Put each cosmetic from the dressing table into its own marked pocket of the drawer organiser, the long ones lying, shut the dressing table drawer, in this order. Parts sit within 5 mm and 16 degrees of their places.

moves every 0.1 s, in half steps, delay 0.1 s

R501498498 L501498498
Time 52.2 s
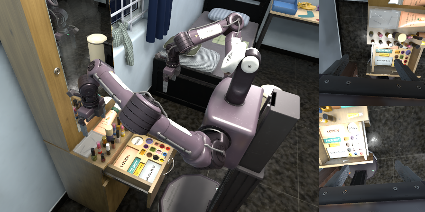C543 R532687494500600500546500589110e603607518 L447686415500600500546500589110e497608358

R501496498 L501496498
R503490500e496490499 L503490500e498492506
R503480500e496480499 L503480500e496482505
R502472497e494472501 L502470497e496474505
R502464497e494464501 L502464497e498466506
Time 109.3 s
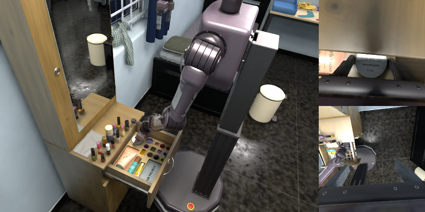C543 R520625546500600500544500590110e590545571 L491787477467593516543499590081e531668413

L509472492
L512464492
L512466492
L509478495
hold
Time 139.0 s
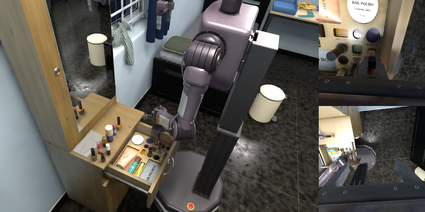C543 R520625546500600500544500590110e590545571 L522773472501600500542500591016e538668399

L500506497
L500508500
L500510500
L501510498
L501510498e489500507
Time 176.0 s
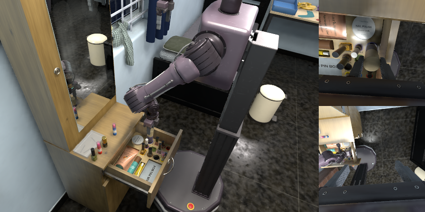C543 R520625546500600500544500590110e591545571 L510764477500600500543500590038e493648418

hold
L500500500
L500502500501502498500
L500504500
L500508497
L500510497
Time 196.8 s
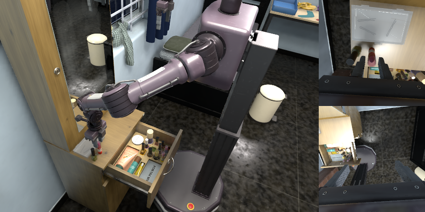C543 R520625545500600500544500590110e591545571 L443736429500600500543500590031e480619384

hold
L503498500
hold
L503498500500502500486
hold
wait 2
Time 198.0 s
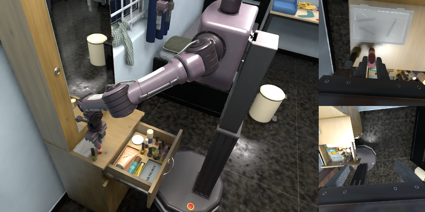C543 R520625545500600500544500590110e591545571 L443737429500600500544500590020e480619385

L562484521
L590492531
L605498535
L607504536e503510502
L604510537
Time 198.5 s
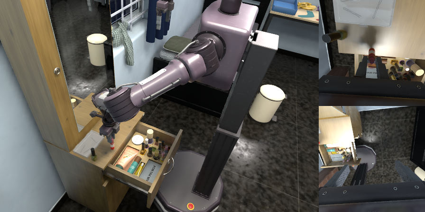C543 R520625545500600500544500590110e591545571 L462734436499600500544501590020e483619380

L604514539501500498500
L604518539
L601520537
L602522535e504538537
L604524537e505540542
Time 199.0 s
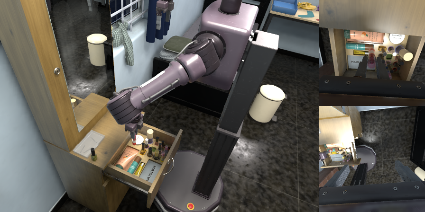C543 R520625545500600500544500590110e591545571 L490738447500600500544500590020e484627384

L602522535e509544543
L601520534e516548544
L603520534e521550547
L605524532e527550550
L598538527e534552550
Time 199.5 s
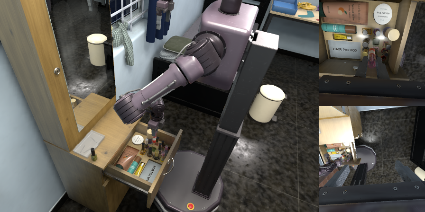C543 R520625545500600500544500590110e591545571 L516744456500600500544500590020e488639396

L588554524e539550551
L565572518e538544546
L540584511e536536539
L519574505e528524530
L504550501e518514519
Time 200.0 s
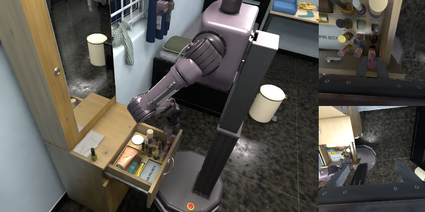C543 R520625546500600500544500590110e590545571 L539762463500600500544500590020e498653410

L500526497e508506509
hold
hold
hold
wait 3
L500500497
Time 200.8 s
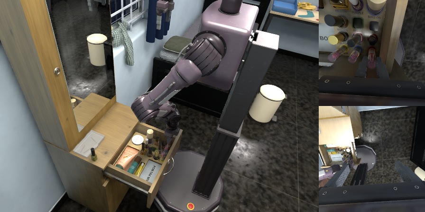C543 R520625546500600500544500590110e590545571 L540769463500600500544500590020e501655412

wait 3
L501500498
L502502497503498500500
L504504498
L501508498
L501510498
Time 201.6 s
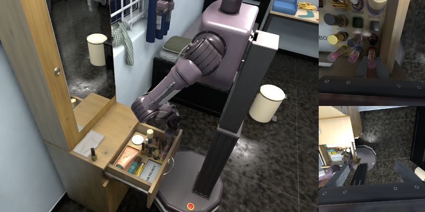C543 R520625546500600500544500590110e590545571 L540770463500600501543499590020e501655412

L501510498
L502510501
L501510498
L501508498
L501504498
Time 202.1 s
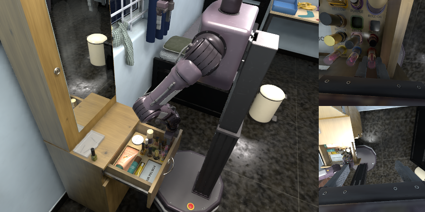C543 R520625546500600500544500590110e590545571 L540773463500600501543499590020e502656413

hold
hold
L501500498500500500510
L500500500500500500508
hold
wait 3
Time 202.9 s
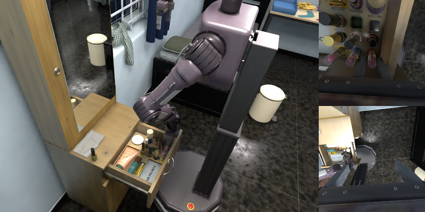C543 R520625546500600500544500590110e590545571 L540774463500600501543499590027e503656413

L500494497
L498476496
L488458493e475482483
L464450481e461468472
L440450470500502500500
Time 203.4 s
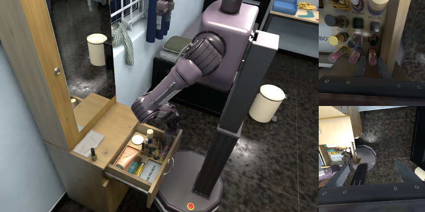C543 R520625546500600500544500590110e590545571 L539768463500600501543499590028e500654411

L423450465
L416452461500502500500
L414456460500504500500e462444454
L416458461498504499500
L413456462497504500500
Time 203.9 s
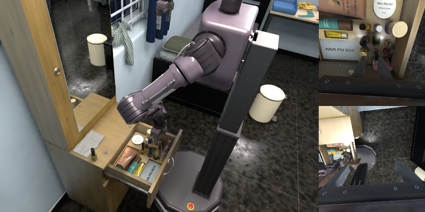C543 R520625545500600500544500590110e590545571 L518755453500600501545499589028e488640397

L414456460499504502500
L416458461500504500500
L414458460500504500500e486448463
L413458462500506500500
L413460462
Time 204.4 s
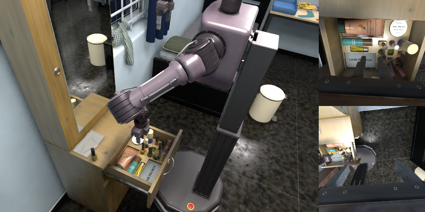C543 R520625545500600500544500590110e591545571 L493743442500600501548499587028e483625384

L414462460500504500500
L411464460499504502500
L409468461499504502500
L410474459500504500500e495472493
L410480459500504500500
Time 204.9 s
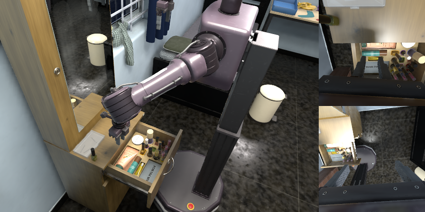C543 R520625545500600500544500590110e591545571 L468733431500600501552500585028e483615376

L409484461
L410488462499502502500
L421494465
L442502474
L462508483
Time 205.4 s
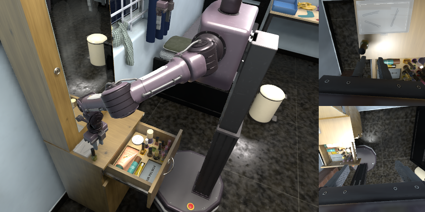C543 R520625545500600500544500590110e591545571 L443729420500600500555500584028e481612377

L483506492
hold
hold
hold
hold
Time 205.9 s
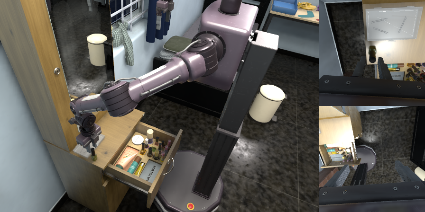C543 R520625545500600500544500590110e591545571 L438731418500600500554500584028e481613379

hold
L503498502
L505498504
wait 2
L503500500
L500510500500502500500
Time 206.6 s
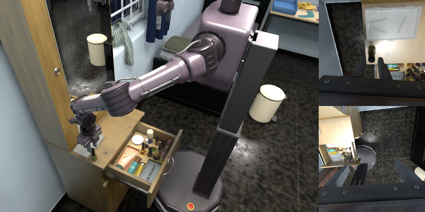C543 R520625545500600500544500590110e591545571 L438731418500600500554500584028e481613379

L500520500
L502522501
L502518501
L502510501
hold
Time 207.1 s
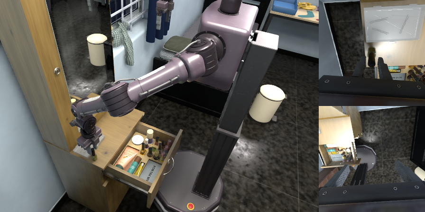C543 R520625545500600500544500590110e591545571 L438736418500600500555500583028e480616382

hold
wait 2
L501498498
L501496498
hold
hold
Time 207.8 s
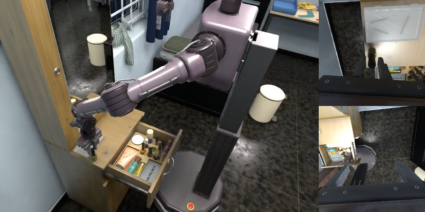C543 R520625545500600500544500590110e591545571 L438736418500600500555500583028e480616382

hold
L502498501498502499486
hold
L502498501500500500500
hold
hold
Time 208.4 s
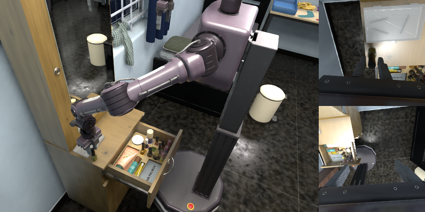C543 R520625545500600500544500590110e591545571 L437736418500600500556500583028e480616383

hold
L510492503500500500495
L524484509
L547480522e502482484
L575484537500498500500
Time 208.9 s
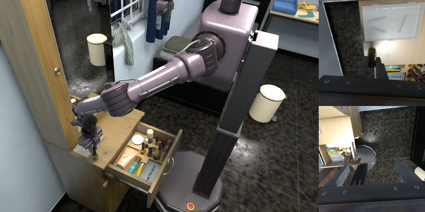C543 R520625545500600500544500590110e591545571 L439735419500600500556500583017e480615381

L594490546500496500500
L601496550500496500500
L601502550500494500500
L601508550500494500500
L598516550501494498500e497524523
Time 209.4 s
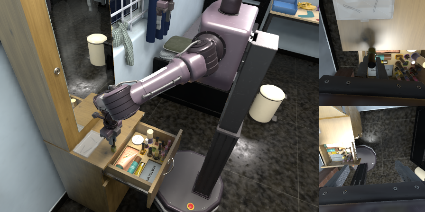C543 R520625545500600500544500590110e591545571 L464733431500600500552500585017e482615377

L597522549501494498500e495528532
L597524549500494500500e496534537
L595526550502494501500
L594528552502494501500
L593530551500494500500
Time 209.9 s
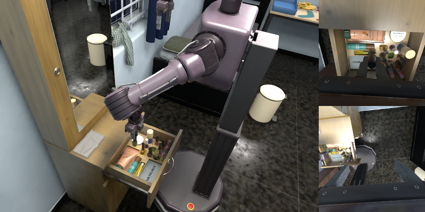C543 R520625545500600500544500590110e591545571 L488738444500600500548500588017e482624386

L588540550500496500500e511554563
L579556548500496500500e518558568
L563572540500496500500e527558560
L544584525501496498500e533552552
L524580511
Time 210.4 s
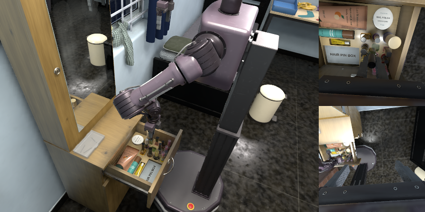C543 R520625546500600500544500590110e591545571 L513754459500600500543500590017e487640402

L510564503502500501500
L503538500
L501514498
hold
hold
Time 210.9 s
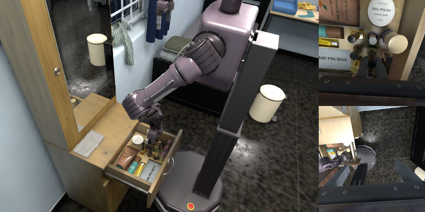C543 R520625545500600500544500590110e591545571 L516768461500600500542500591017e492647409

hold
hold
L500500497
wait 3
L500500500
L499502502
L499504502500498500500
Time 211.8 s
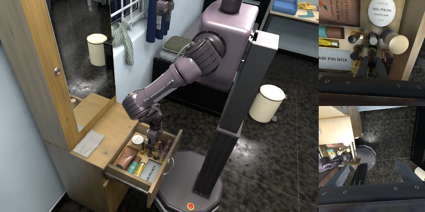C543 R520625545500600500544500590110e591545571 L516769461500600500542500591017e492647409

L500506500
L501508498
L501510498
L501510498
L501510498
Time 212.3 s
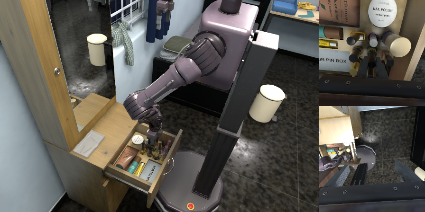C543 R520625545500600500544500590110e591545571 L515771461500600500541500591017e494648410

L501510498
hold
hold
L501498498502500501510
L501498498500500500507
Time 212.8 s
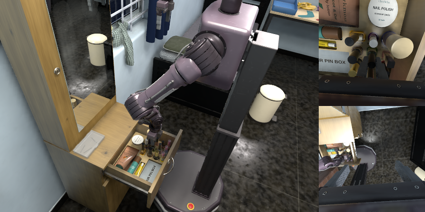C543 R520625546500600500544500590110e591545571 L516773461500600500541500591017e495649410

hold
hold
hold
hold
hold
L498488499
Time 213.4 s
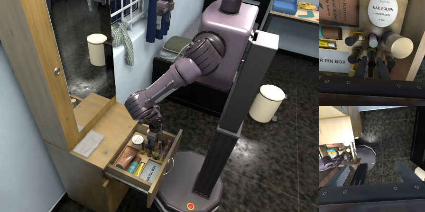C543 R520625546500600500544500590110e591545571 L516773461500600500541500591024e495649410

L496472499502498501500e484484495
L494472501e484484495
L498488499500498500500
hold
hold
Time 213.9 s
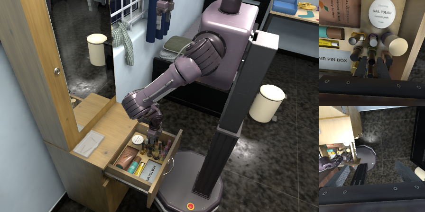C543 R520625545500600500544500590110e591545571 L515768462500600501541500591024e492647409

L498494499500500500540
L488474493500492500540
L473454486502482501540
L447450483504472501540
L422456482504462501540e479466455
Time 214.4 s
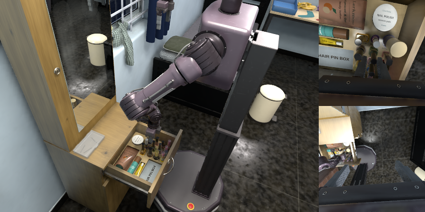C543 R520625546500600500544500590110e591545571 L513764461499600500536500593024e490644404

L408462483504454501540e483468461
L406468484504448501540e490474464
L403474484506444502535e501488463
L403476484506442502500e516504461
L403478484506440502500e526516467
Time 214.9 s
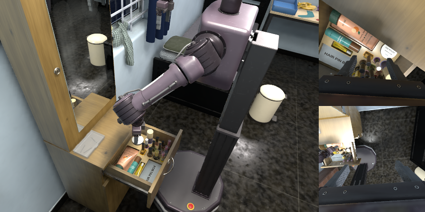C543 R520625545500600500544500590110e591545571 L489753456497600504494496600071e487637392

L401478483506438502500e527520478
L401482483506440502500e525524492
L398482483505442504500e523528503
L400484484505444504500e518530517
L400488484506450502500e513528528
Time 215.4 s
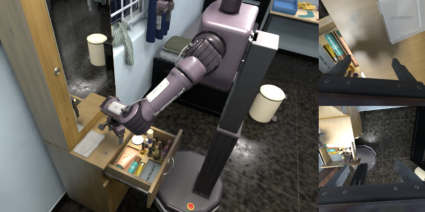C543 R520625545500600500544500590110e591545571 L458747451492599507436489576099e494642386

L404492482504456501500e509526540
L413496484503464502500e504522549
L435504489502476504500e499516546
L456508491500486503500e494508539
L477504497502492501500e494504526
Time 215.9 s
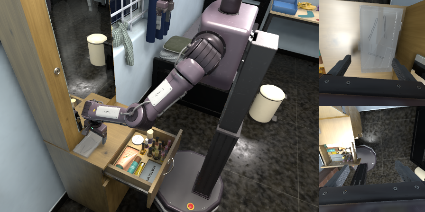C543 R520625545500600500544500590110e591545571 L434747446488599506412487546099e496649396

hold
hold
hold
L501498498
hold
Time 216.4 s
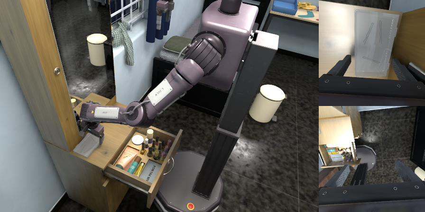C543 R520625545500600500544500590110e591545571 L431748446488599506411486543099e496649398

L500504500
L500512500499500502500
L500516503e503506522
L500516503e504508524
L503512500497502498500e497502526
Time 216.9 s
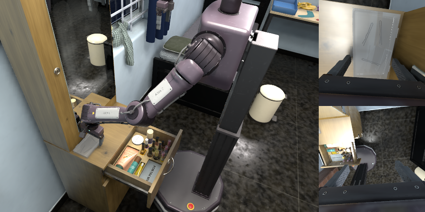C543 R520625545500600500544500590110e591545571 L430751446487599506411486543099e496650400

L508502496495502491500
L508494496494502488500
L509494495494504488500
L511494493493504487500
L511494493493502487500
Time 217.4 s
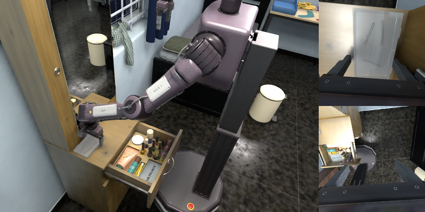C543 R520625545500600500544500590110e591545571 L431752445497600501411497546099e494649407

L510494497495502491500
hold
L504496498
hold
hold
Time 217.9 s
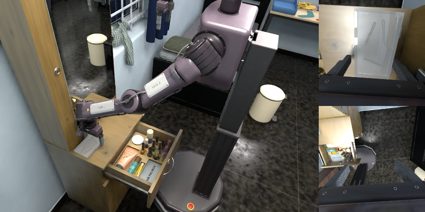C543 R520625545500600500544500590110e591545571 L433751445502600498412503547099e491646412

hold
hold
hold
L504496501
hold
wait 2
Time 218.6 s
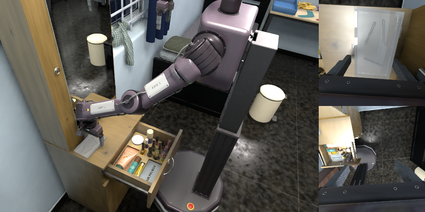C543 R520625545500600500544500590110e591545571 L433751445502600498412503547099e491646412

L504498498500500500488
hold
hold
hold
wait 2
L508492499500500500495
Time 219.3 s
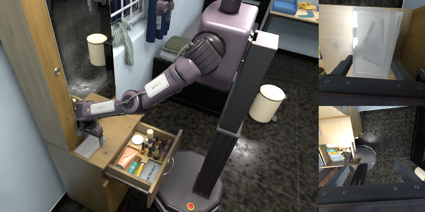C543 R520625545500600500544500590110e591545571 L433751445503600498412503547090e491646412

L521484496
L546482491
L576484481501500498500e557542435
L594486478500500497500e581552439
L601486476498498499500e591550453
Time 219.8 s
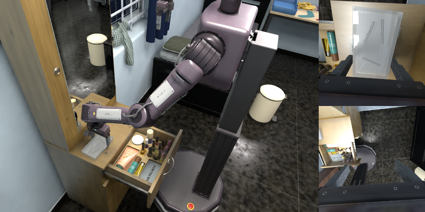C543 R520625545500600500544500590110e591545571 L445748442503600498412504547090e499652401

L601488478e596544466
L601494478500498497500e603538480
L601504478498498496500e605532487
L601516478e605522487
L597530478498498499500e597510480
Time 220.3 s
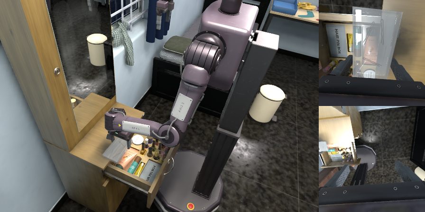C543 R520625545500600500544500590110e591545571 L473747436505600497411505545090e528664390

L593542477498496499500e575496470
L589552479500496497500
L583560479500498497500
L576564479498498499500
L572568480
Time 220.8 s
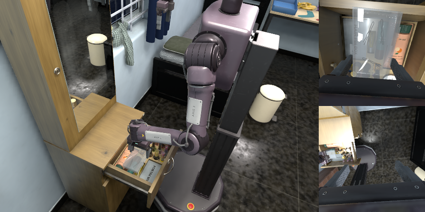C543 R520625545500600500544500590110e590545571 L498761431507600496410508543090e546662381

L566572481
L558574482498500499500e494500501
L542564485e490506510
L527548488500498500500e493506512
L516530492
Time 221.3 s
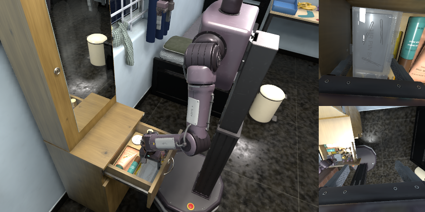C543 R520625545500600500544500590110e590545571 L512779426508600495410509542090e547661379

L507512498
hold
hold
hold
L500498497497500498500
L500500497495498493500
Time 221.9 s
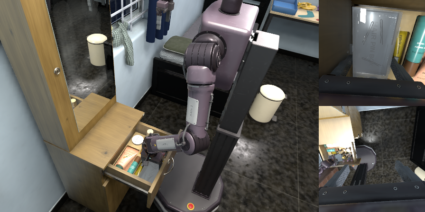C543 R520625545500600500544500590110e590545571 L514783426508600495409509541090e546662380

L501504498
L500508500
L498510499
L500510500
L503510500
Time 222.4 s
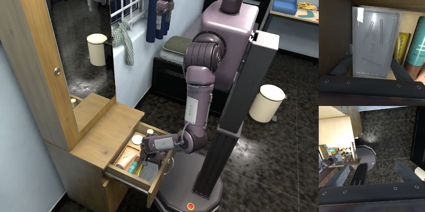C543 R520625545500600500544500590110e590545571 L514784425511599493409513540090e545663383

hold
L501500498
hold
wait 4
L500502500
hold
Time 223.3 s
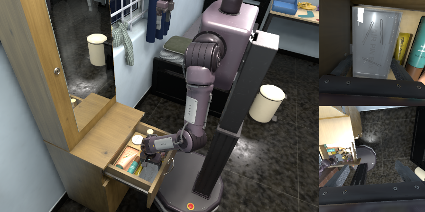C543 R520625545500600500544500590110e590545571 L514786425511599493409513540090e545664384

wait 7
L500500500500500500510
L500500500500500500503
L500488500500504500500
L499466502500508503500
L500444497500518503500
